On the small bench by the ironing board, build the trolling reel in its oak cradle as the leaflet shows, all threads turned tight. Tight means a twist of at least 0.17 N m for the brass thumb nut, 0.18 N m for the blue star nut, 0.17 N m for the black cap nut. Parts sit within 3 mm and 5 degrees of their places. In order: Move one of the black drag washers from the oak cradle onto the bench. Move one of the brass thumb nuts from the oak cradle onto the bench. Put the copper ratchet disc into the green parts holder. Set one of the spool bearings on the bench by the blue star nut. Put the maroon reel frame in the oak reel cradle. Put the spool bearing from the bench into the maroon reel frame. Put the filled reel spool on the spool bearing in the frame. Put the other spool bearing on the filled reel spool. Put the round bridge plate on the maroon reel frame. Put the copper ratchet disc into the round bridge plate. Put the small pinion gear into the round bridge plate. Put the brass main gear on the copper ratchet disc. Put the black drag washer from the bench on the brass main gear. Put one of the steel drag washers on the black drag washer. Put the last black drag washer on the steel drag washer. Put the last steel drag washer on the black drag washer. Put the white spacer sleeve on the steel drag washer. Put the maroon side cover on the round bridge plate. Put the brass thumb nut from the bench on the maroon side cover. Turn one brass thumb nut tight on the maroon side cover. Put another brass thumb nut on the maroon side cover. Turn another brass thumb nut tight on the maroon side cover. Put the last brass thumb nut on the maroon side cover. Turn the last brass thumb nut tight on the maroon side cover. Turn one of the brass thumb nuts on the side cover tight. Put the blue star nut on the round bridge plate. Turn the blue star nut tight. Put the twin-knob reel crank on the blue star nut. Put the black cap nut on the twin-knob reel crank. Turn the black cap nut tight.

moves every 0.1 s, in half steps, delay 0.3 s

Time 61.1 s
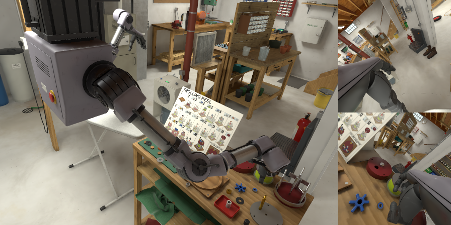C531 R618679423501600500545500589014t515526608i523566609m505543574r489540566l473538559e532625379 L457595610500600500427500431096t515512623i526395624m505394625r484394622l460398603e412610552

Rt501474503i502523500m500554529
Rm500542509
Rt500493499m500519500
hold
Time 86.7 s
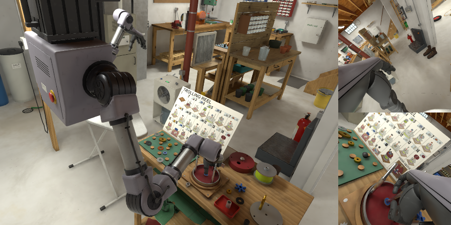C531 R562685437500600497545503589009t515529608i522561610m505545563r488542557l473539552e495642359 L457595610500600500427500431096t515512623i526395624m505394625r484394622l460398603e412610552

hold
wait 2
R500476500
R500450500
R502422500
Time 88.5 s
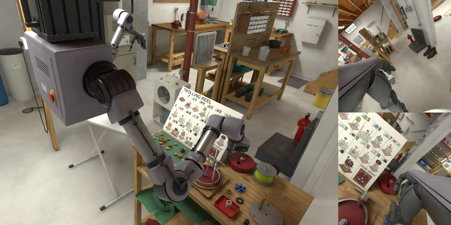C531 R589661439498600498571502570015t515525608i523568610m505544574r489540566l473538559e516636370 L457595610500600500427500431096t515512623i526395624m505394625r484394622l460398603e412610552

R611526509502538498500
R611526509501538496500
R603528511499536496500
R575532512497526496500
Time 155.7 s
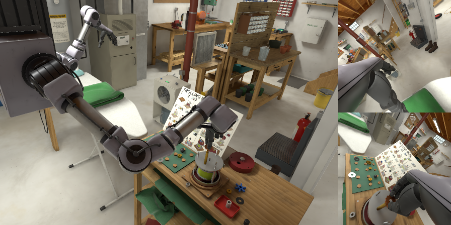C531 R555643432500600500510500599015t514530625i521559625m505562626r488543556l472540551e486611371 L407595618500600500427500431096t515512623i526395624m505394625r484394622l460398603e363610560

R500528502
R502532500
R500544500
R500558500
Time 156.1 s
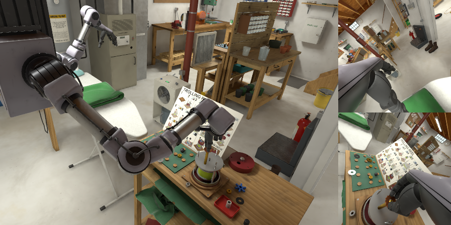C531 R555647433502600499510501599015t514530625i521559625m505562626r488543556l472540551e485613372 L407595618500600500427500431096t515512623i526395624m505394625r484394622l460398603e363610560

R500564500
R500560502
R500548500
R500530500
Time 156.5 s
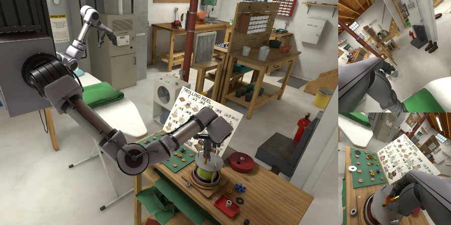C531 R556657433502600499510501599015t514530625i521559625m505562626r488543556l472540551e483617374 L407595618500600500427500431096t515512623i526395624m505394625r484394622l460398603e363610560

R500516500t502510497i500497499m500495498r500499502l500499502
Rt501503499i500502500m500500499r500498506l500499504
Rt501499499i501506500m500503499r500499507l501497506
Rt501498499i501507500m500504499r500500507l501498506
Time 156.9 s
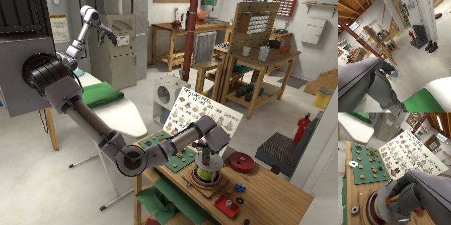C531 R556666433502600499510501599015t514530625i521559625m505562626r488543556l472540551e481621377 L407595618500600500427500431096t515512623i526395624m505394625r484394622l460398603e363610560

Rt501498500i501506500r500499505l500499505
Ri500502500
Rr500499502
hold
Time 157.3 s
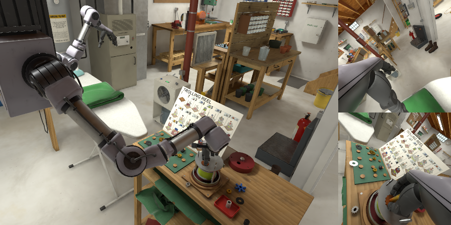C531 R556666433502600499510501599020t515529624i522564625m505564625r489541564l473537558e481621377 L407595618500600500427500431096t515512623i526395624m505394625r484394622l460398603e363610560

hold
R500474500
R500446500
R502420500
R500406500
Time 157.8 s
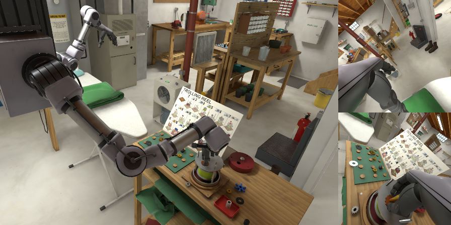C531 R555666433502600499510501599022t515528624i522565625m505566625r489540566l473538560e481621377 L407595618500600500427500431096t515512623i526395624m505394625r484394622l460398603e363610560

R498400500500502500500
R496406503500508500500
R490446512500520502500
R483488519502532502500
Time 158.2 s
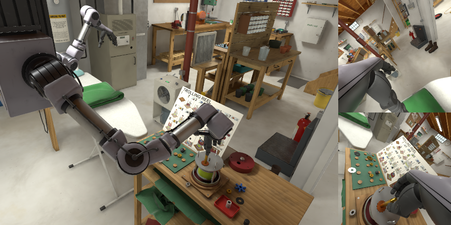C531 R556649433502600499510501599022t515528624i522565625m505566625r489540566l473538560e484615373 L407595618500600500427500431096t515512623i526395624m505394625r484394622l460398603e363610560

R477514522502538502500
R479514522500540500500
R482512523500540500500
R479514522502538500500
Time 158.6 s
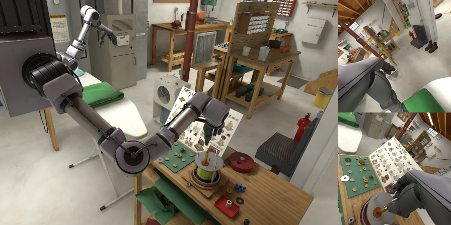C531 R553640435502600499527501596022t515528624i522565625m505566625r489540566l473538560e484611368 L407595618500600500427500431096t515512623i526395624m505394625r484394622l460398603e363610560

R479514520502538500500
R479514522500540500500
R481514521500538500500
R481514521500538500500
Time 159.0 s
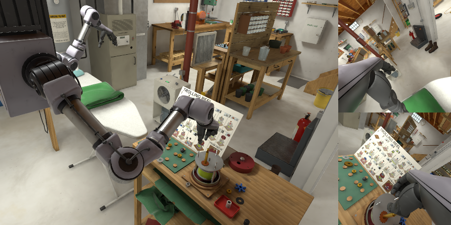C531 R549642440501600499553500585022t515528624i522565625m505566625r489540566l473538560e480615366 L407595618500600500427500431096t515512623i526395624m505394625r484394622l460398603e363610560

R479514522500540500500
R479514522500540500500
R483512517500538500500
R484514513500538500500
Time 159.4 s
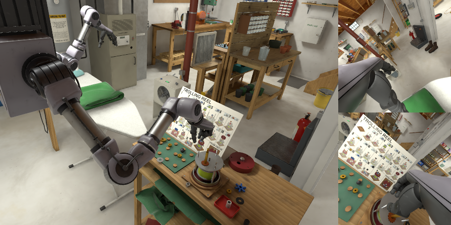C531 R545645444501600499575500566022t515528624i522565625m505566625r489540566l473538560e475626372 L408595618500600500427500431096t515512623i526395624m505394625r484394622l460398603e363610560

R485514509498540500500
R487514504498538500500
R488514502498538500500
R491514497498538500500
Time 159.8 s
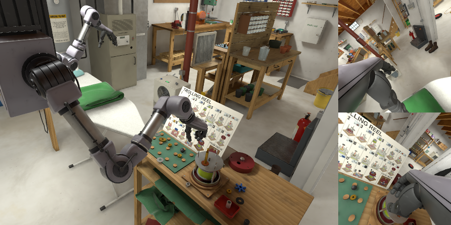C531 R541648447500600500590500543022t515528624i522565625m505566625r489540566l473538560e468637385 L407595618500600500427500431096t515512623i526395624m505394625r484394622l460398603e363610560

R493514493500540500500
R496514489500540500500
R497514484500538500500
R499514482498538500500
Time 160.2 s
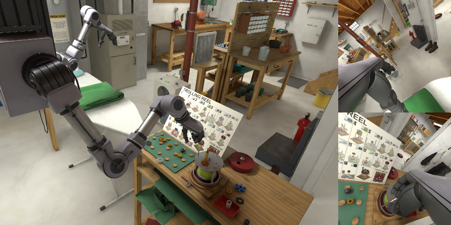C531 R539651447500600499599500516022t515528624i522565625m505566625r489540566l473538560e462644397 L407595618500600500427500431096t515512623i526395624m505394625r484394622l460398603e363610560

R500514476498538500500
R502514473500538500500
R503512471500540500500
R503514471500540500500
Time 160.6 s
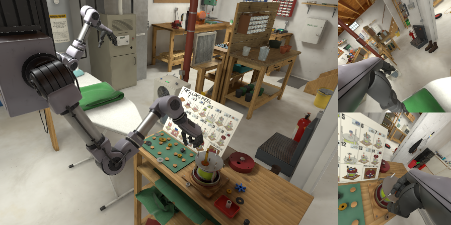C531 R538654444500600499599500487022t515528624i522565625m505566625r489540566l473538560e458646403 L407595618500600500427500431096t515512623i526395624m505394625r484394622l460398603e363610560

R503512471500540500500
R501514471498538500500
R503512471498538500500
R503514471500538500500
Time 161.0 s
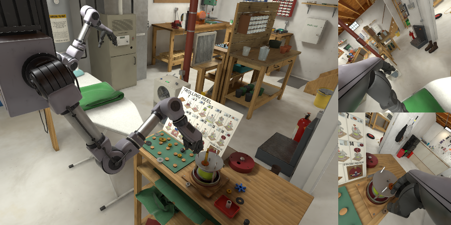C531 R539656438500600500592500460022t515528624i522565625m505566625r489540566l473538560e458646405 L407595618500600500427500431096t515512623i526395624m505394625r484394622l460398603e363610560

R503512471500538500500
R503516471500540500500
R504532473500538500500
R502554475500534500500
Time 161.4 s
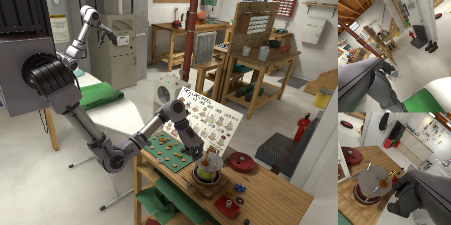C531 R539659432500600500577500436022t515528624i522565625m505566625r489540566l473538560e459646405 L407595618500600500427500431096t515512623i526395624m505394625r484394622l460398603e363610560

R499582482498522500500
R501600492498512500500
R500590498
R500564500
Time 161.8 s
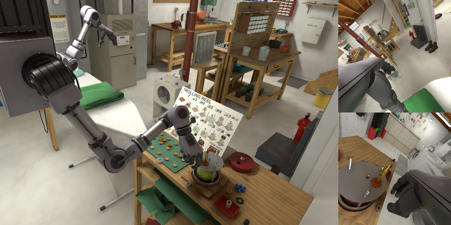C531 R540668426500600501558501418022t515528624i522565625m505566625r489540566l473538560e460645405 L407595618500600500427500431096t515512623i526395624m505394625r484394622l460398603e363610560

R498536500
hold
hold
hold
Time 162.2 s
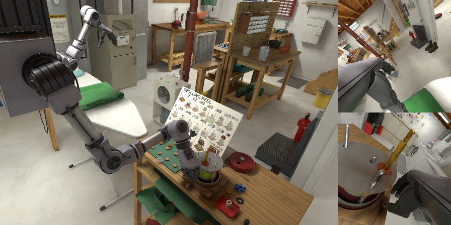C531 R540684426499600500555500417022t515528624i522565625m505566625r489540566l473538560e456647406 L407595618500600500427500431096t515512623i526395624m505394625r484394622l460398603e363610560

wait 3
R502516498t500499500i500502500m500501500
R501534496
R499546496i500501500
R499548496502500498500t500499500
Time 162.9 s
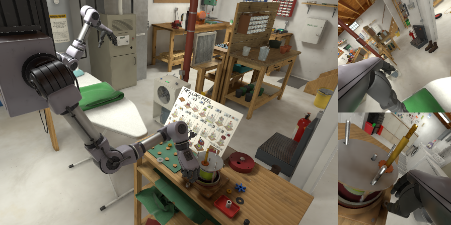C531 R540685426500600500555500417022t515528624i522565625m505566625r489540566l473538560e455648406 L407595618500600500427500431096t515512623i526395624m505394625r484394622l460398603e363610560

R500538498
R500526498
R500512500
hold
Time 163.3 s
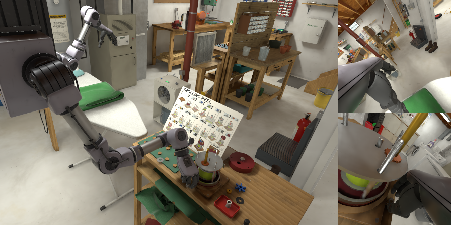C531 R540694425500600500555500417024t515527624i522567625m505566625r489540566l473538560e454648406 L407595618500600500427500431096t515512623i526395624m505394625r484394622l460398603e363610560

hold
Rt500502500i500499500m500499500
Rt500505500i500495500m500496500
Rt500505500
Rt500505500i500495500m500496500
Rt500505500i500495500m500496500
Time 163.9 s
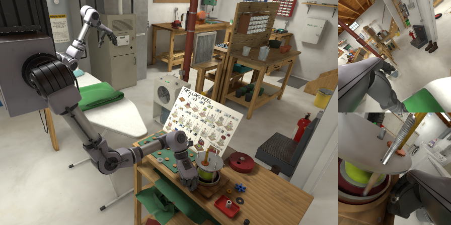C531 R540697425501600500555500417024t515527624i522567625m505566625r489540566l473538560e453649406 L407595618500600500427500431096t515512623i526395624m505394625r484394622l460398603e363610560

Rt500505500i500495500m500496500
Rt500499500i500499500m500495500
Rt501505498i500498499m500499499r500500499
Rt501511496i500496498m500497498r500500497l500500498
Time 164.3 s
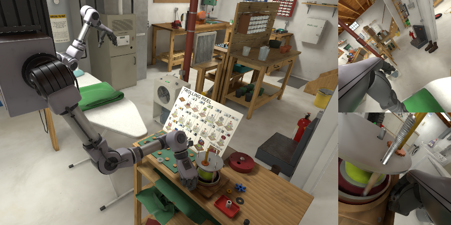C531 R540697425501600500555500417014t515533625i522561625m505562625r489540566l473538560e453649406 L407595618500600500427500431096t515512623i526395624m505394625r484394622l460398603e363610560

Rt501517494i499494497m500496497
Rt501514496i499493498r500500497l500500497
Rm500494498r500500497
Rm500494497l500500498
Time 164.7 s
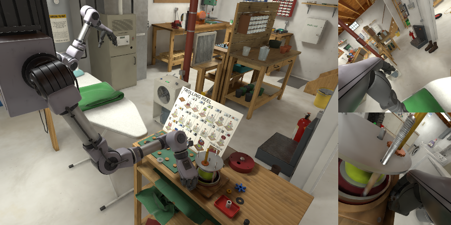C531 R540697425501600500555500417012t515533624i522560625m505561625r489540565l473538559e453649406 L407595618500600500427500431096t515512623i526395624m505394625r484394622l460398603e363610560

Rr500500497l500500498
Rr500500497l500500498
R500496500
R500478500m500494498r500501497l500501498
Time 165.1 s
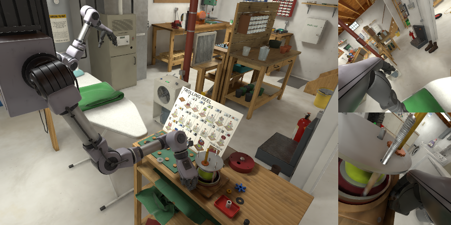C531 R540697425501600500555500417010t515535624i522560625m505561625r489540561l473538556e453649406 L407595618500600500427500431096t515512623i526395624m505394625r484394622l460398603e363610560

R500454500
R502428500
R502406500r500501499l500501498
R504390499500494500500
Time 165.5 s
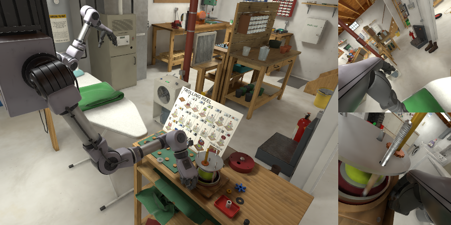C531 R540695425501600501555500417010t515535624i522560625m505560624r489540558l473538554e453648406 L407595618500600500427500431096t515512623i526395624m505394625r484394622l460398603e363610560

R506390499500486502500
R510414496498476502500
R516444497498466500500
R515466495500462500500
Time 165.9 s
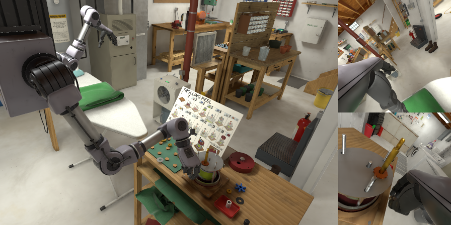C531 R540677425501600501557500418010t515535624i522560625m505561625r488542556l472539552e457647404 L407595618500600500427500431096t515512623i526395624m505394625r484394622l460398603e363610560

R515476495500462500500
R517480495500460500500
R516482497500460500500
R518480497500460500500
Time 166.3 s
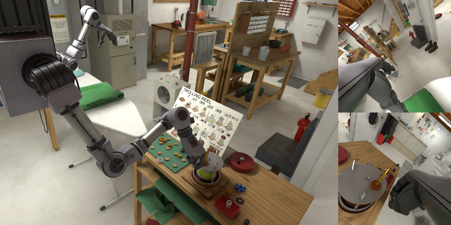C531 R543663424500600500573500432010t515535624i522560625m505561625r488542556l472539551e461644397 L407595618500600500427500431096t515512623i526395624m505394625r484394622l460398603e362610560

R518480497502460500500
R517478495502462500500
R515480495502462500500
R515480495500460500500
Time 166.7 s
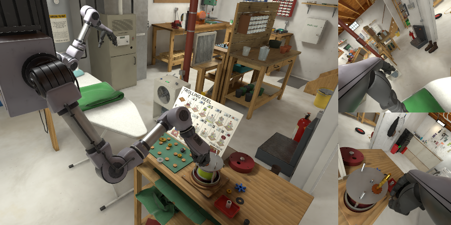C531 R546659423500600500589500455010t515535624i522560625m505561625r488542556l472539551e463641387 L407595618500600500427500431096t515512623i526395624m505394625r484394622l460398603e363609560

R515480495500462500500
R517480495502462500500
R518480497502460500500
R516480497502462500500
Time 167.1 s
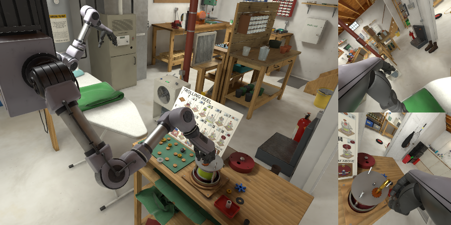C531 R550655423500600500598500483010t515535624i522560625m505561625r488542556l472539551e467634374 L407595618500600500427500431096t515512623i526395624m505394625r484394622l460398603e363609560

R514480500502462500500
R514478500500462500500
R513480502500462500500
R513480504502460500500
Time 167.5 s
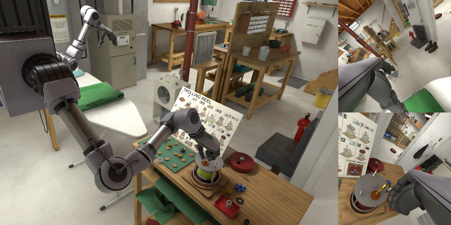C531 R553651422500600500599500511010t515535624i522560625m505561625r488542556l472539551e472621362 L407595618500600500427500431096t515512623i526395624m505394625r484394622l460398603e363609560

R511480506502460500500
R512480508502462500500
R510480509500462500500
R508480511500462500500t502512496i499492497r500501499l500501499
